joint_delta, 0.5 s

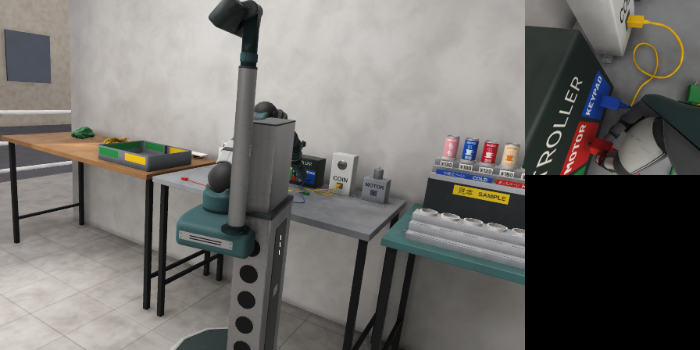R joints 99 44 77 29 118, -31 -721 847, 42 -72 -55, -69 13 -71, 5, tips 16 32 124, 18 59 126, 7 45 63. Torso joints 485. Base. Camera -459 1225 1293, 29 -93 -22, -94 -32 9

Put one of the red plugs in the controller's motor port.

R498538425539502495t503531486i504469483m500500500 B500500500
